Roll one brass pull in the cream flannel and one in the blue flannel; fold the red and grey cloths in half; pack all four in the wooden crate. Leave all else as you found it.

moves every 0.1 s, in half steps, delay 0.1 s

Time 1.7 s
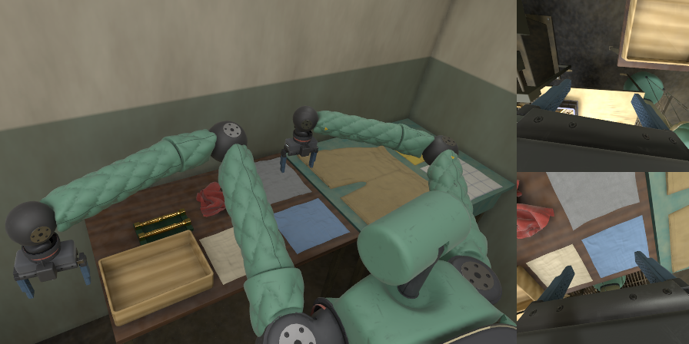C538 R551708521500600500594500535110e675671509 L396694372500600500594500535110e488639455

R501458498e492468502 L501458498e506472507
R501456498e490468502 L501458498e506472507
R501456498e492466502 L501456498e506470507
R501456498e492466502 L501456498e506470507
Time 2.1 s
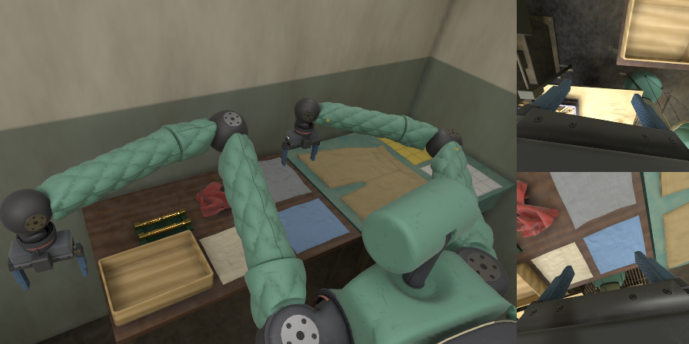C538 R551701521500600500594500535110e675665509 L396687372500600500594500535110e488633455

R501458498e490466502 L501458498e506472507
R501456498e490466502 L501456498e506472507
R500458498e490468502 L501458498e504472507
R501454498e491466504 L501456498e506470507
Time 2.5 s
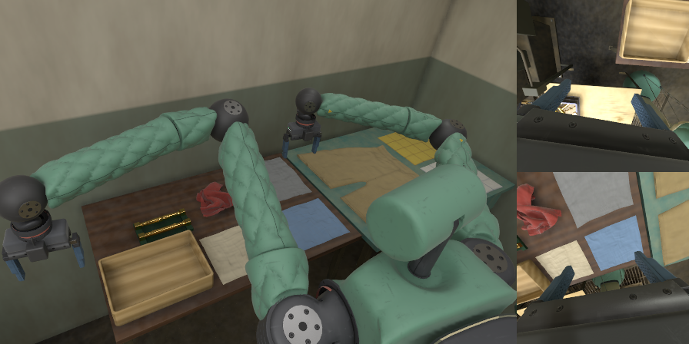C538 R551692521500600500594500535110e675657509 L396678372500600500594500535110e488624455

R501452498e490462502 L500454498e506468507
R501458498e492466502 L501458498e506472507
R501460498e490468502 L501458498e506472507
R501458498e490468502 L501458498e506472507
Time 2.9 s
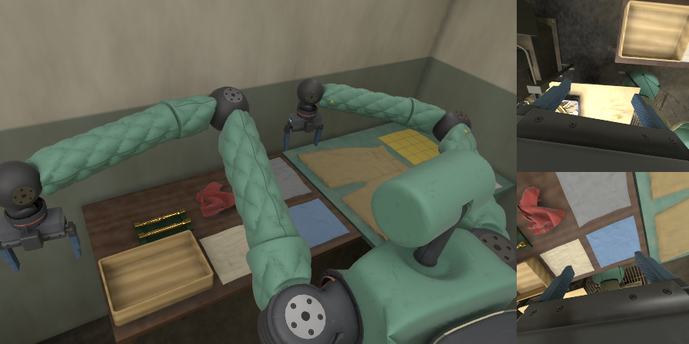C538 R551683521500600500594500535110e675646509 L396669372500600500594500535110e488614455

R501454498e490466502 L501456498e506472507
R501456498e490466502 L501456498e506472507
R501460498e491468504 L501460498e506474507
R501460498e491470504 L501460498e506474507
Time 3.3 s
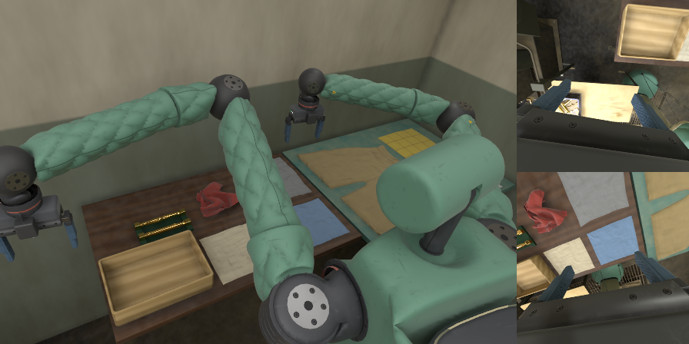C538 R551676521500600500594500535110e675640509 L396661372500600500594500535110e488607455

R501458498e491468504 L501460498e506472507
R501454498e490464502 L501454498e506470507
R501456498e490464502 L501456498e506472507
R501454498e490464502 L501454498e506470507
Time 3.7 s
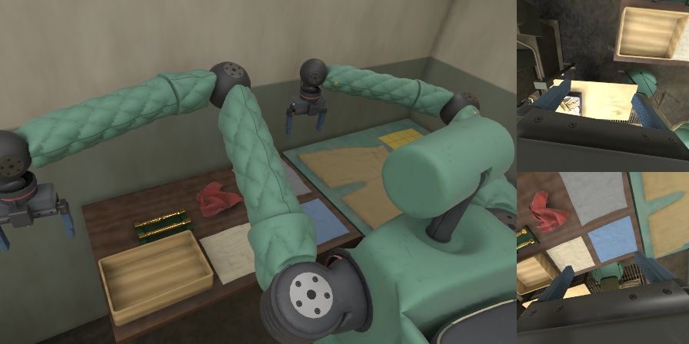C538 R551667521500600500594500535110e675632509 L396653372500600500594500535110e488599455

R501454498e490466502 L501454498e506470507
R501458498e491468504 L501458498e506472507
R501456498e490466502 L501456498e506470507
R501456498e490464502 L501456498e506470507
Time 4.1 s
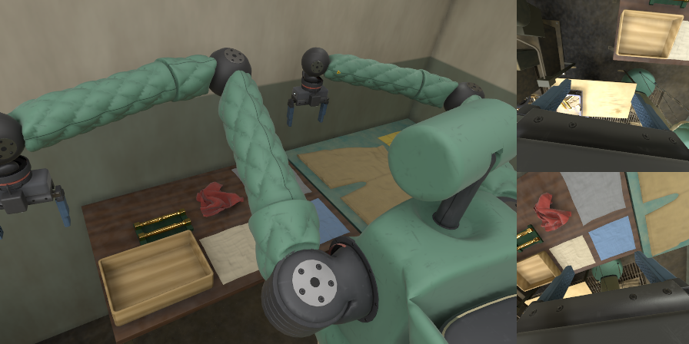C538 R551659521500600500594500535110e675623509 L396645372500600500594500535110e488591455

R501454498e490464502 L501454496e506470507
R501456498e490464502 L501456496e506472507
R501458498e490468502 L501460498e506474509
R501458498e491468504 L501458498e506472509
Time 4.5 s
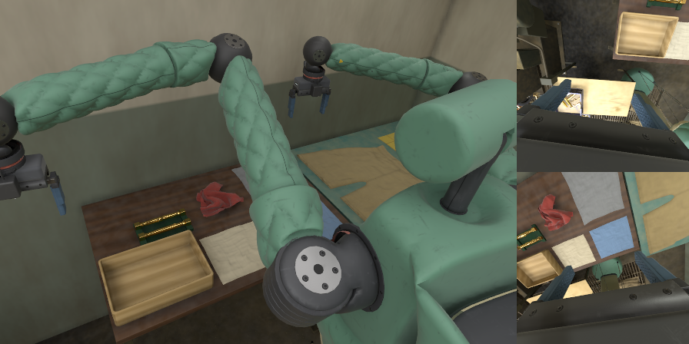C538 R551650521500600500594500535110e675614509 L396636372500600500594500535110e488582455

R501456498e491464504 L501454498e506468509
R501456498e490462502 L501454498e506468509
R501460498e491464504 L501462498e506472509
R501468498e491472504 L501468498e506478509
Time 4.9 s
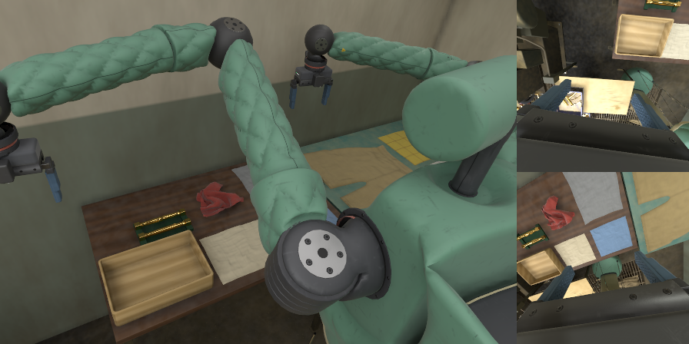C538 R551642521500600500594500535110e675606509 L396628372500600500594500535110e488573455

R501474498e490482502 L501474498e506488509
R501482498e488492503 L501482498e508496506
R500488498 L501488498e508504506
L501492498
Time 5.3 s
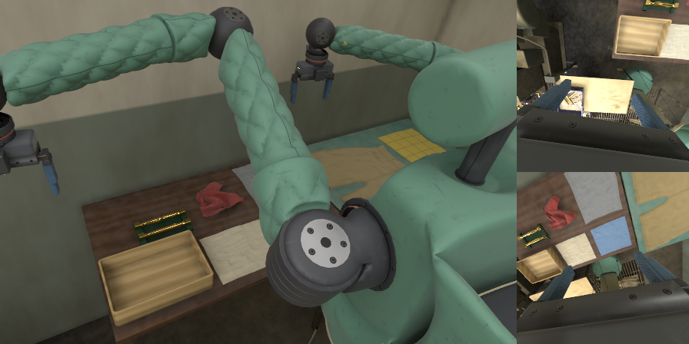C538 R551638521500600500594500535110e676600509 L396624372500600500594500535110e487568456

hold
hold
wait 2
L503496495
L506498490498498499500e510504506
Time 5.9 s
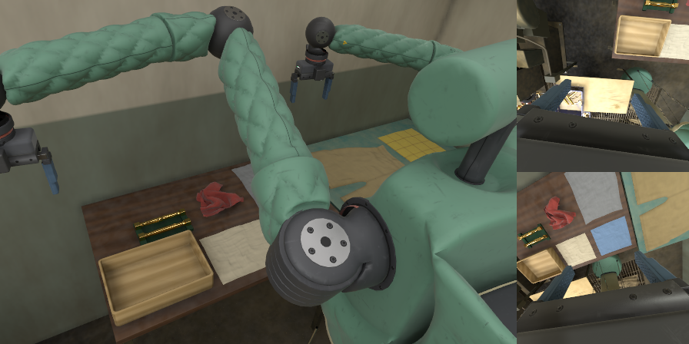C538 R551638521500600500594500535110e675600509 L396623372500600500594500535110e487567455

L510498483493494496500e513492501
L515496476488492493500e516482498
L520494470483492490500e519476495
L522492466479490491500e523466492
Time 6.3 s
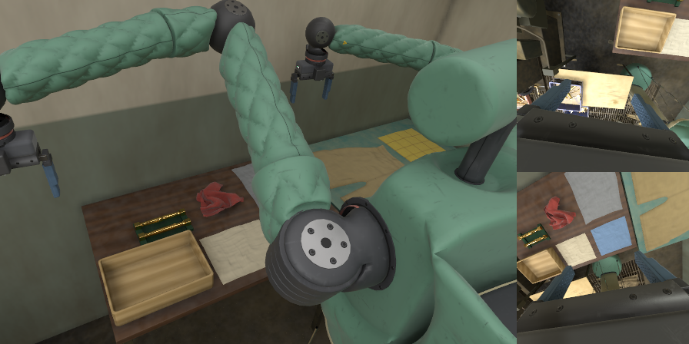C538 R551638521500600500594500535110e675600509 L398623368505600492592498539110e489562454

L521488460475490490500e526458489
L522482455469492491500e529452485
L518478454468494494500e533450482
L513472452464498496500e533442475
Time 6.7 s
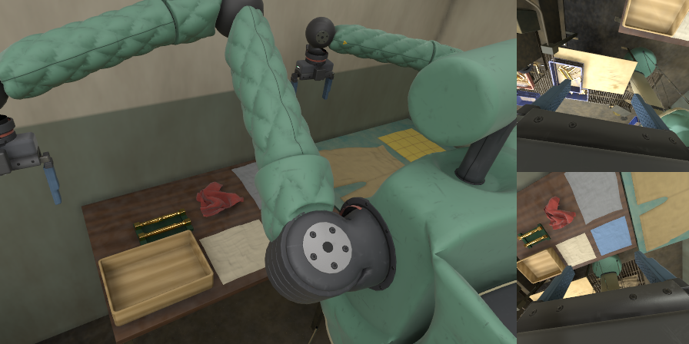C538 R551638521500600500594500535110e675600509 L402621361512596476590501545110e492553450

L507466453465502498500e533442473
L497460455464506503500e536440471
L488456460463510507500e537440468
L479452466466514511500e539442466
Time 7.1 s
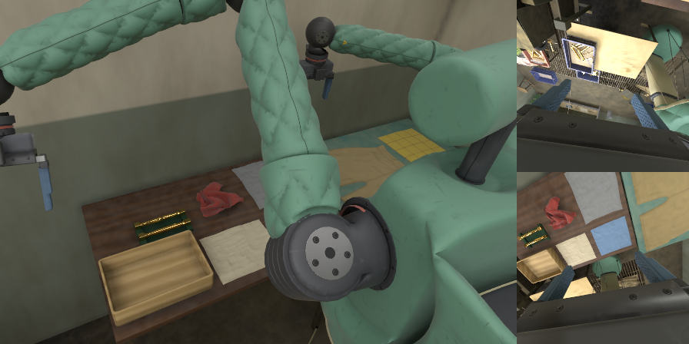C538 R551638521500600500594500535110e675600509 L402615352511587452590512541110e498538443

L471448476468518514500e538446464
L463448484473520517500e537450464
L459448494478522520500e535456467
L457450500481524521500e533460467
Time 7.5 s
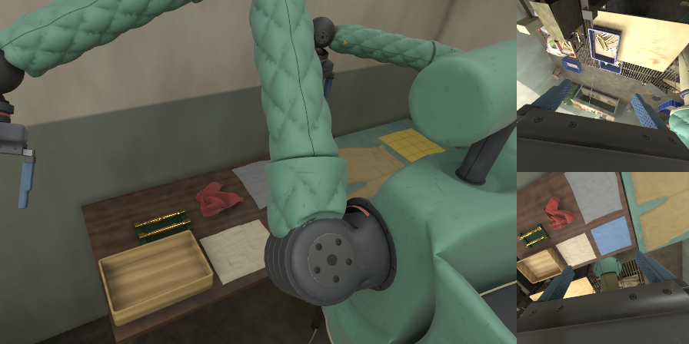C538 R551638521500600500594500535110e675600509 L396605348495575435592529526110e506524433

L459454508484524520500e530466470
L462456511488522517500e526470473
L466462514492520516500e521476478
L472470513495518514500e517484486
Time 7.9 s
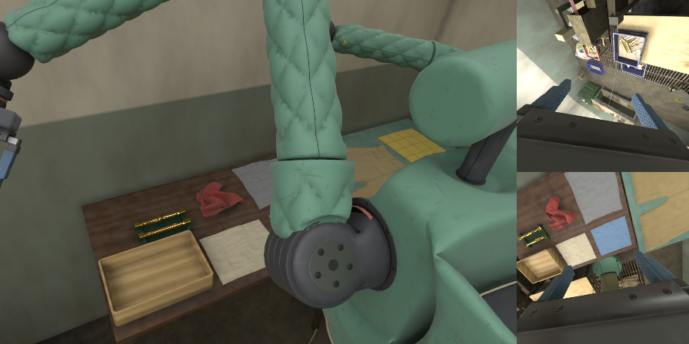C538 R551638521500600500594500535110e675600509 L387596351474566430590543507110e513514424

L478476512497514511500e512490491
L485484508499510506500
L492490502
hold
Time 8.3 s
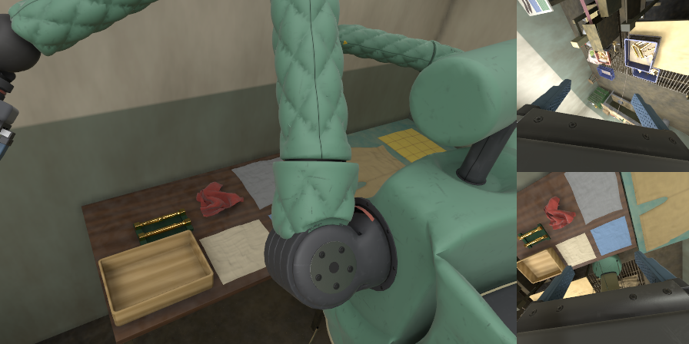C538 R551638521500600500594500535110e675600509 L383592353464563431587548498110e516509419

hold
hold
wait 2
L502496493
hold
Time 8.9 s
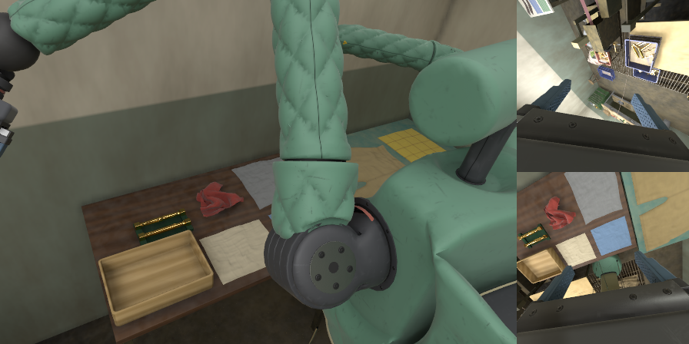C538 R551638521500600500594500535110e675600509 L383592353464563431587548498110e516509419

hold
hold
L479490505490504509500
L458482514481510517500e490566575
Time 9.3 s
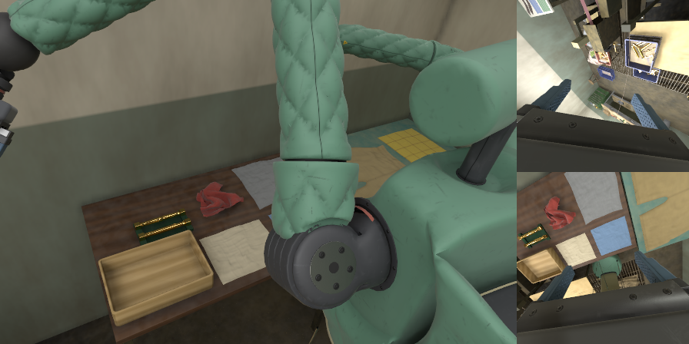C538 R551638521500600500594500535110e675600509 L383591353463563431587549498110e516509419

L446478522477512522500e485586590
L444476524477512524500e485590588
L446476522477512524500e481600589
L449476519477512522500
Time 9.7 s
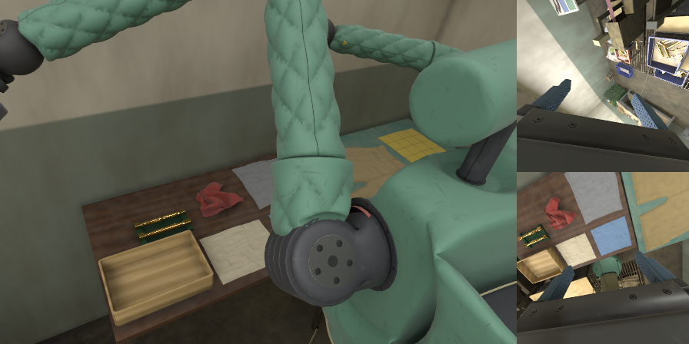C538 R551638522500600500594500535110e675600509 L372587358449544426578560482110e514522433

L450478516479512522500
L449476517479512522500
R501496496 L449476519479510522500
L448476521477510522500
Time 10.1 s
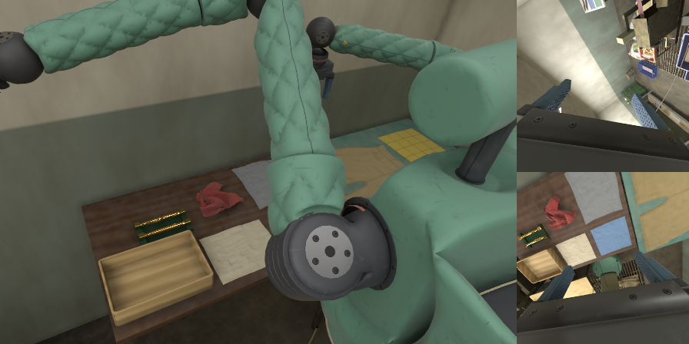C538 R551638521500600500594500535110e675600509 L361582362438524426566567467110e510542448

L448476523477512524500
L452478522479512522500
L470486513485508514500
hold
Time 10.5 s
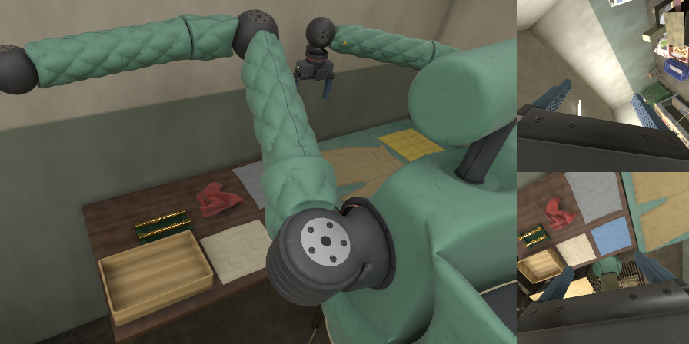C538 R551638521500600500594500535110e675600509 L351579368430503429553570452110e503569461

hold
hold
hold
hold
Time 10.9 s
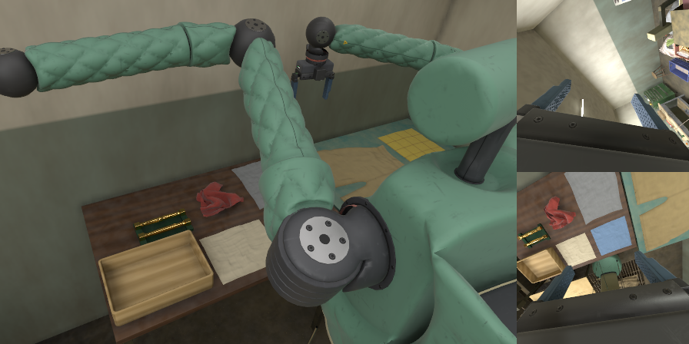C538 R551637521500600500594500535110e676599509 L351578367430501429551570451110e501575462

L498498500
L498498500
hold
hold
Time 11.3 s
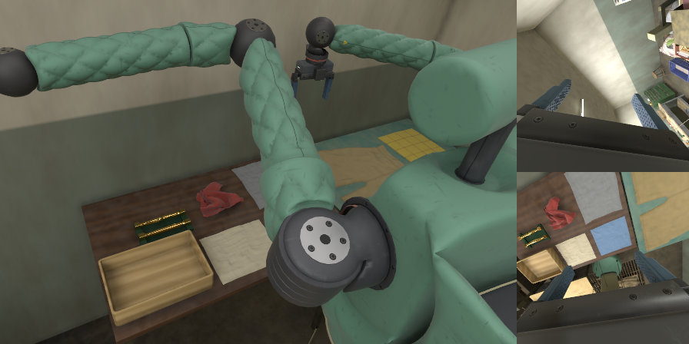C538 R551638521500600500594500535110e675600509 L351578368430501429551570450110e501575462

L501498496
hold
hold
Le500526508
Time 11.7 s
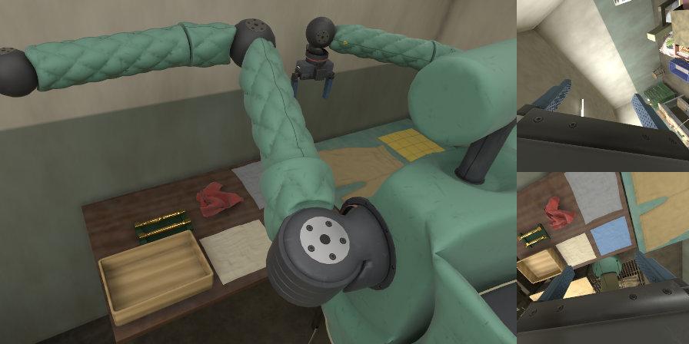C538 R551638521500600500594500535110e676600509 L351578368430501429551570451110e501575462

Le497540511
Le497548513
Le495548512
L501496496e495548512
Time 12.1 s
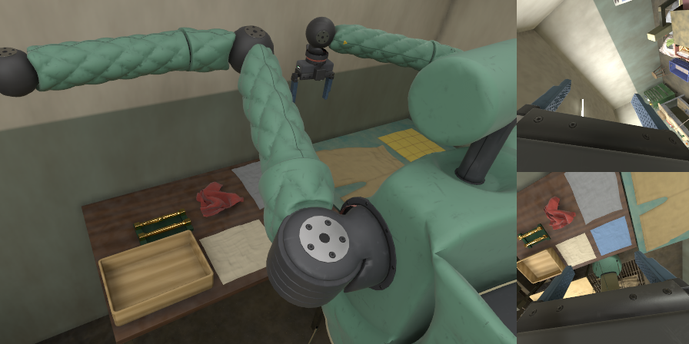C538 R551638521500600500594500535110e675600509 L351578368430501429551570450110e501579463

Le495550512
Le495556512
Le494554510
Le494556510
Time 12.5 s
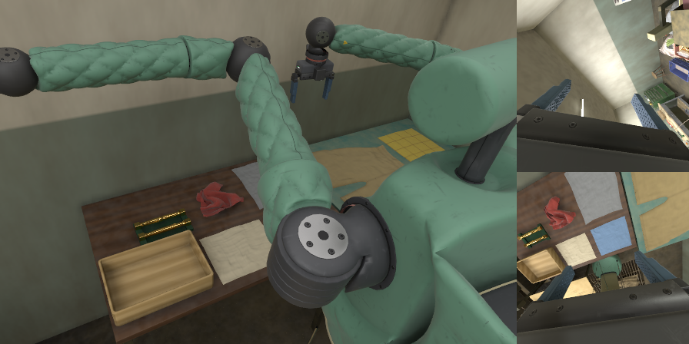C538 R551638521500600500594500535110e676600509 L351578368430502429551570451110e499586465

Le494558510
Le490566509
Le492564508
Le489568507
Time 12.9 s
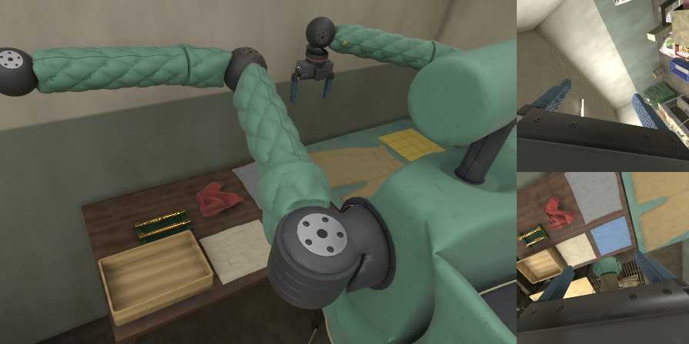C538 R551638521500600500594500535110e675600509 L351578368430502429551570451110e497595466

Le487574505
Le484580504
Le482588502
Re488504503 Le480594501
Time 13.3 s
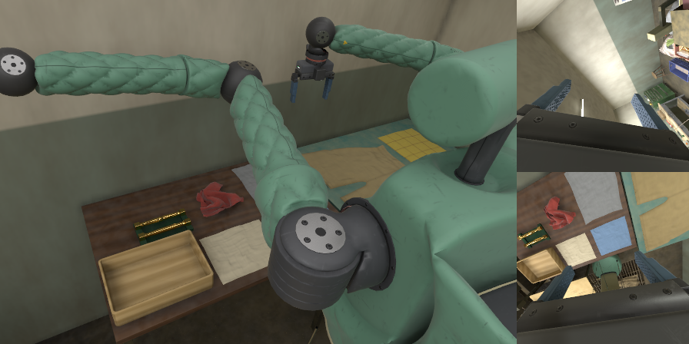C538 R551638521500600500594500535110e675600509 L351578368430502429551570451110e496602467

Re488502503 Le477600497
Le476608494
Re489510505 Le468614487
Le462622480
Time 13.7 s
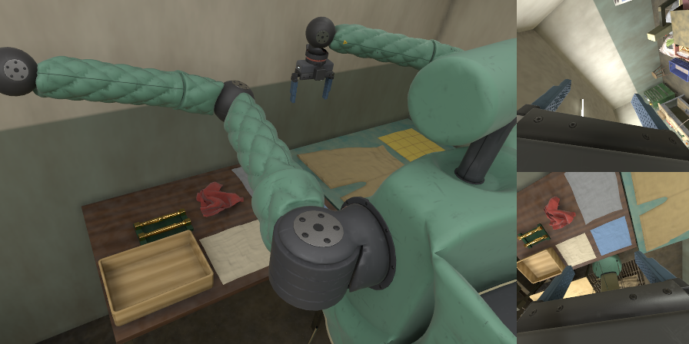C538 R551637521500600500594500535110e676599509 L351578368430502429551570451110e491616466

Le458632473
L501496496e455626466
Le450630457
Le446630447
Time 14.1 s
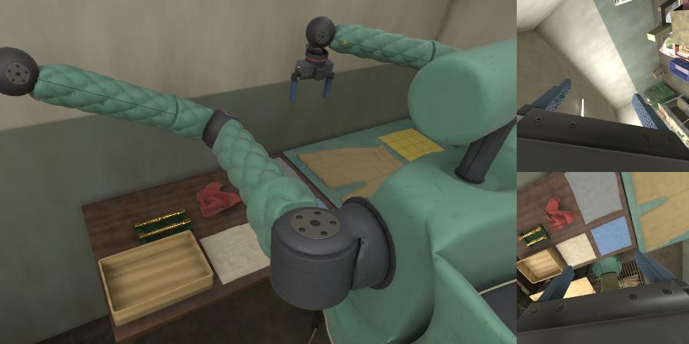C538 R551638521500600500594500535110e675600509 L351578368430502429551570451110e484636462

Le442624438
Le440620430
Le437616421
Le433608411
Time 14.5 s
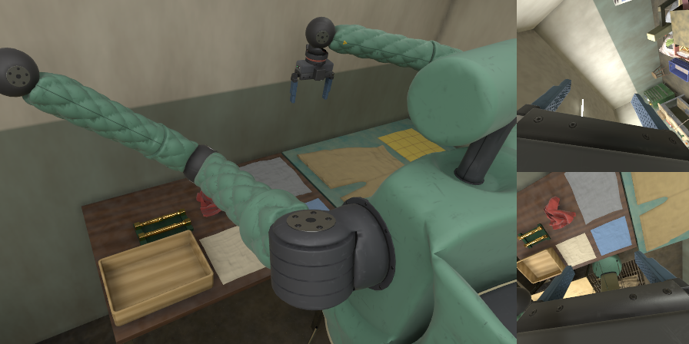C538 R551638521500600500594500535110e675600509 L351578368430502429551570451110e471659451

Le446582425
hold
L504494499
hold
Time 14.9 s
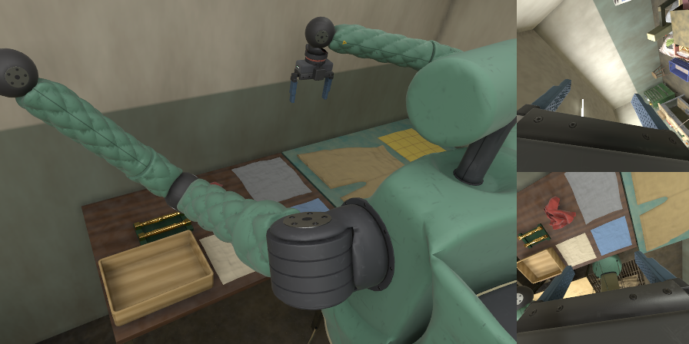C538 R550637521500600500594500535110e676600509 L350579368430502429551570451110e461674437

hold
L506490501498500500500
L511460518487504507500
L518426541474506513500
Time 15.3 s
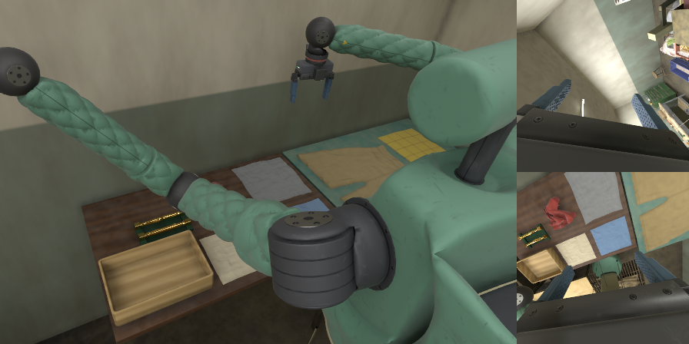C538 R551638521500600500594500535110e675600509 L351577369429500429551570450110e461674438

L525410560465508517500e494532475
L529412569463508515500e493534473
L531418577465508515500
L535422582465508517500
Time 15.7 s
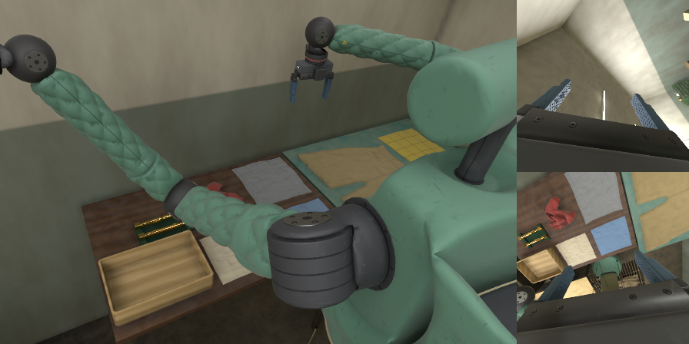C538 R550638521500600500594500535110e675600509 L356558384427474437540559429110e459679433

L539428585463506517500
L542432588463506517500
L545438590463506517500
L550444595463506517500
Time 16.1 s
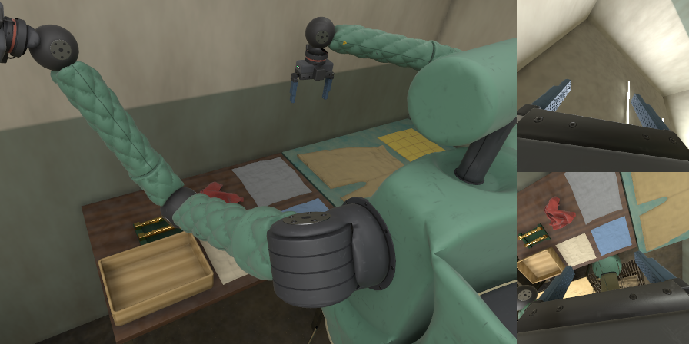C538 R551638521500600500594500535110e675600509 L363546400428454448531545416110e458682430

L553452598465506517500
L556456602465506517500
L558464601465504517500e490530467
L560470601465504519500
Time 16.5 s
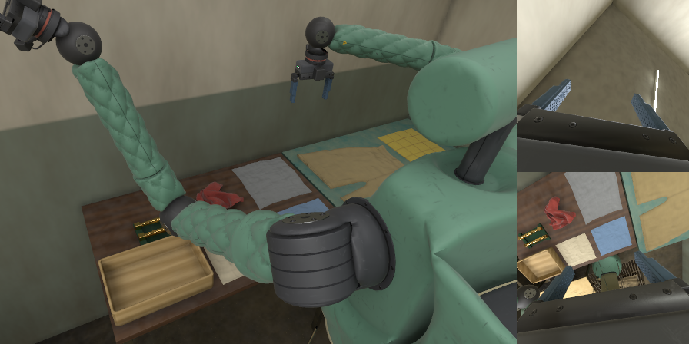C538 R551638521500600500594500535110e675600509 L373538421433435465524526406110e458687427

L562480602465504519500
L564486602465504519500
L567492603467504518500
L568496601467504518500
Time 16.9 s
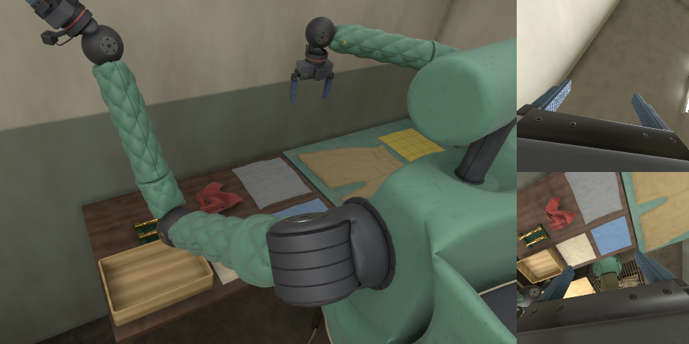C538 R551638521500600500594500535110e675600509 L386535443442420484520506402110e457692421

L570502600467504518500
L569510596469504518500
L571516596470506520500e488520468
L572522591472504519500e486518466
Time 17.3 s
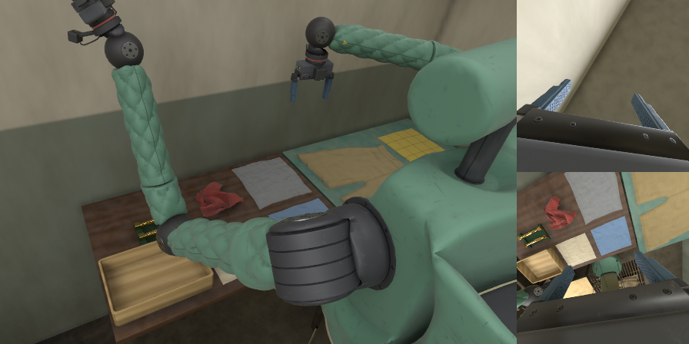C538 R551638521500600500594500535110e675600509 L399536464452412503518486403110e457696417

L571528590472504519500e486518468
L573532587473504517500e487516472
L574538585472506519500e487516470
L575540580474506519500e487512472
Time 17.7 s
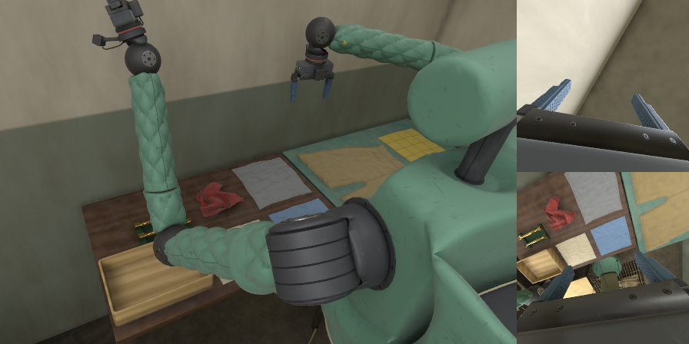C538 R551638521500600500594500535110e675600509 L414543483464409522518470406110e456701412

L577546580474506519500e487512470
L576548576474504519500
L575552570476504520500
L576556566476506520500
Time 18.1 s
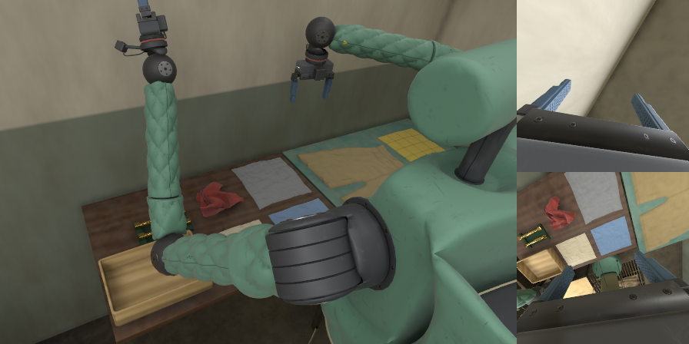C538 R551638521500600500594500535110e675600509 L429554500477411540520456412110e455704406

L577560563476508518500e478504468
L579564561476508518500e473500467
L578568557478506520500e469498464
L579572553478506520500e472498470
